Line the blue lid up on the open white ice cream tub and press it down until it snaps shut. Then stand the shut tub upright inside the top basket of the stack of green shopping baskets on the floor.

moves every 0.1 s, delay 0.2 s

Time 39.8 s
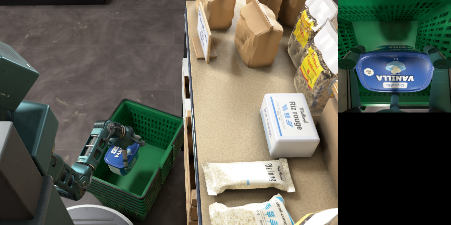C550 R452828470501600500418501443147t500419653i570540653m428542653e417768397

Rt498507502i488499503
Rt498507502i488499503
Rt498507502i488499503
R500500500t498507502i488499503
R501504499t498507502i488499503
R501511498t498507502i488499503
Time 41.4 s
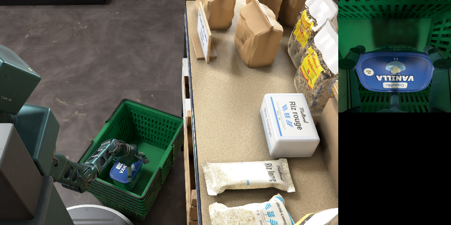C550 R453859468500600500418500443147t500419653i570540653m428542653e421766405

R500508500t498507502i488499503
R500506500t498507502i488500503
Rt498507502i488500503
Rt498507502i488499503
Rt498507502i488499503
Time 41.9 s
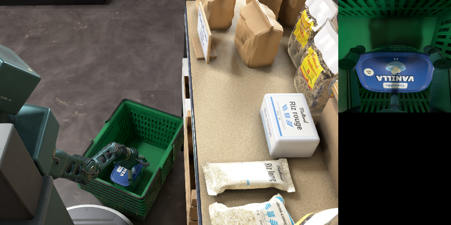C550 R454865468500600501418500442147t500419653i570540653m428542652e423764411

Rt498507502i488499503
R499503500t499504502i492500502m514492505
Rt500501500i499500500m502499501
Rt500499500i500500501m499500500
Rt500499500i501501501m499500500
R499502498t500498500i501501501m500500499
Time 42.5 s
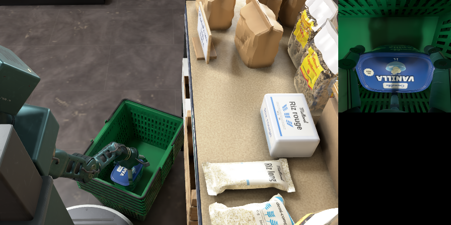C550 R454865469500600501418501442148t500418653i571541652m427542652e423763412

Rt500498500i501500500m500500499
Rt500493497i505503497m496502497
Rt500493496i505503496m495503497
Rt500493496i505503496
Rt500498499i502501498m499500500
Rt500501500
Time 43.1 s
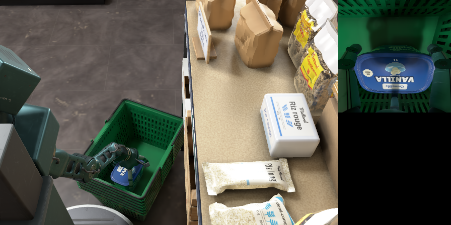C550 R453865468500600501418500442148t500410650i577545650m422545649e423763412

Rt500502501i499500501
R501498500
R501493500
R500487500
R500480500
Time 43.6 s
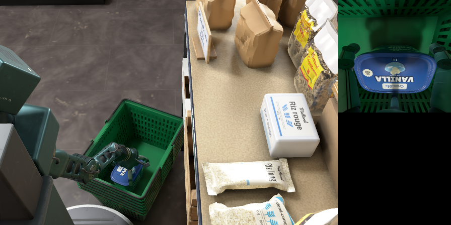C550 R454865468500600501418500443148t500409649i579545649m421546649e423764411

R500472500
R500464499
R499457499
R500453500
R500451501
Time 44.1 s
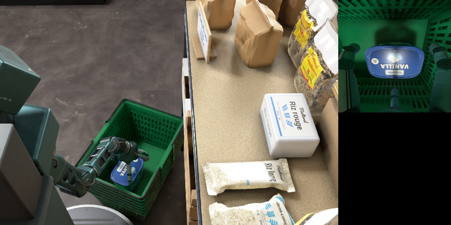C550 R454850468500600501418501443148t500409649i578545649m421546649e419768401

R500450501
R500452501
R500459500
R501467500
R500478500
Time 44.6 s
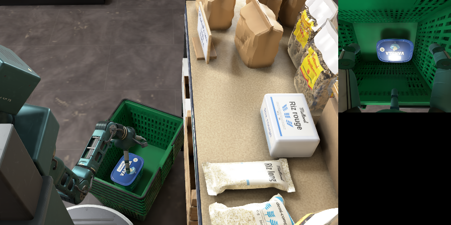C550 R453824468500600501418501442148t500409649i578545649m421546649e417769395

R500488500
R500495501
hold
hold
hold
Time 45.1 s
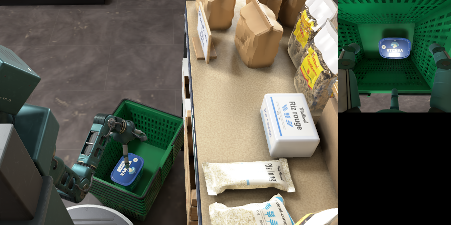C550 R453815468500600501418500443148t500409649i578545649m421546649e418769396

hold
hold
hold
hold
hold
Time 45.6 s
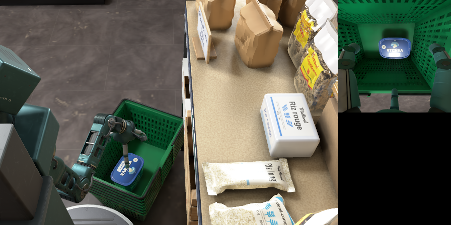C550 R453816468500600501418500443148t500409649i578545649m421546649e418769396

hold
hold
hold
hold
hold
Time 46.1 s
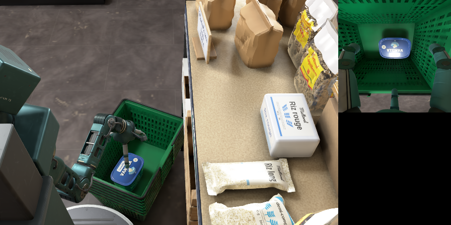C550 R453816468500600501418500443148t500409649i578545649m421546649e418769396

done
